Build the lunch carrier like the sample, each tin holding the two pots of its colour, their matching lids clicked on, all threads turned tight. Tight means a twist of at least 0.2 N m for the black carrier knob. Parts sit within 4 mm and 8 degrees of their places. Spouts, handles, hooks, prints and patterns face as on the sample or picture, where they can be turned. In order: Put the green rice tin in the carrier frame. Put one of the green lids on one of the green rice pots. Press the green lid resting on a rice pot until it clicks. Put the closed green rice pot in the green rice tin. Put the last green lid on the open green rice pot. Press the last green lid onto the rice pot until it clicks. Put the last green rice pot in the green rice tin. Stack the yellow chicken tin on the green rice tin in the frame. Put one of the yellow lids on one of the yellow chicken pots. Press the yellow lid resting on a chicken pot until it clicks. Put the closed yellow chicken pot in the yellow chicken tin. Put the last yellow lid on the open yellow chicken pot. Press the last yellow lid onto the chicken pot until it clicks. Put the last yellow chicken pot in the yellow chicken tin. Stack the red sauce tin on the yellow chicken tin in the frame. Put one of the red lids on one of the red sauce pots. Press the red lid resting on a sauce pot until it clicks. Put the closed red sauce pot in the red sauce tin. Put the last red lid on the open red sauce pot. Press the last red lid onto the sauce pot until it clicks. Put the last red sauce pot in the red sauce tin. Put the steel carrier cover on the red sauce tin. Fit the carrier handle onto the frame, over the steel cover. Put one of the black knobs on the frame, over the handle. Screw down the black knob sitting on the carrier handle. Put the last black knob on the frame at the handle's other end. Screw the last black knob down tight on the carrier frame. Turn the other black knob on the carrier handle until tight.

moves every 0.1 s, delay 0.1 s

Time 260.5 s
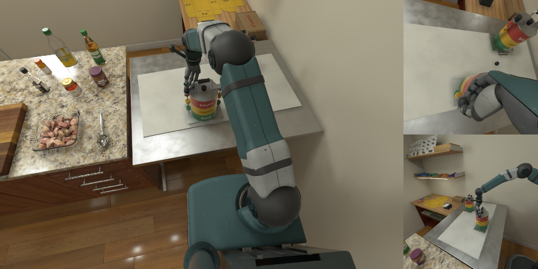C563 R481673402465580451546560565021t515529624i524565625m506566625e513571333 E496562

hold
R503493506501498500500
R507486513503496501500t500494500i500505500m500506500
R515487526506495502500
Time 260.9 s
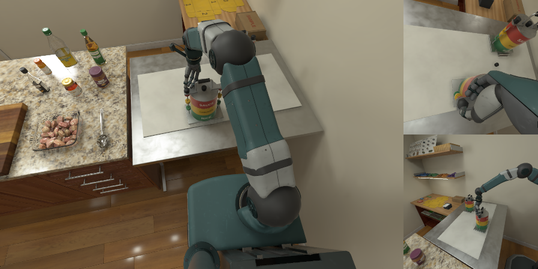C563 R482671404466580451545559567026t515526624i524568625m506568625e514571333 E496562

R522493536508494502500
R529501542509494501500
R531507542509493501500
R533514539509492500500
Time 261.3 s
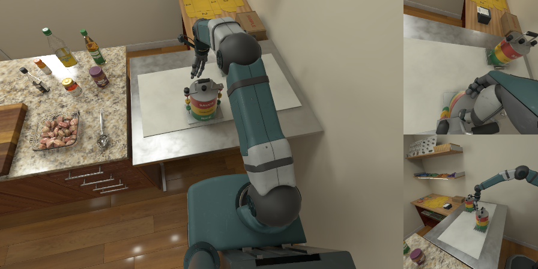C563 R491669418468585458538553576037t515521624i524572625m506573625e518575336 E496562

R534518536510492499500
R536523532510492499500
R536526529510492498500
R537529525511492497500
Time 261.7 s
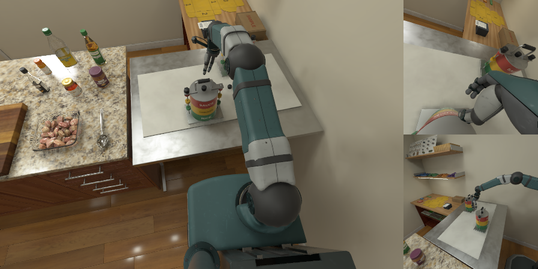C563 R506677433474590465529542586037t515521624i524572625m506573625e525586342 E496562

R537531523511492497500
R537533520511492496500
R536534518511492495500
R537535516512492495500
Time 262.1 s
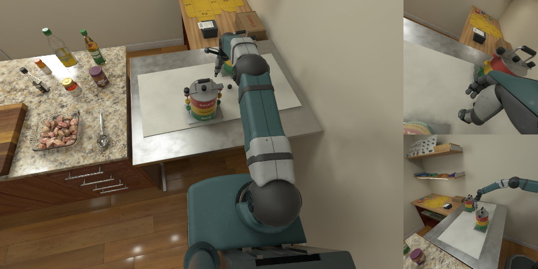C563 R521690442482596476520527594037t515521624i524572625m506573625e532597345 E496562

R536537514512492494500
R536538512512492493500
R534536511511493493500
R526530509510494494500
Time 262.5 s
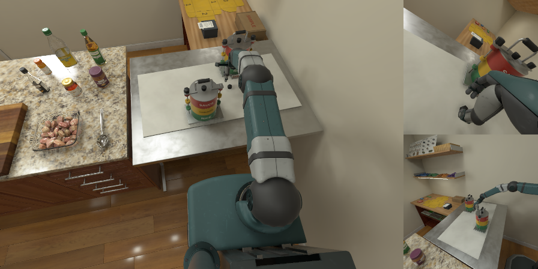C563 R536705448493599491511510599037t515521624i524572625m506573625e538607347 E496562

R518523506508495494500
R510513503505496496500
hold
R501501500501500500500
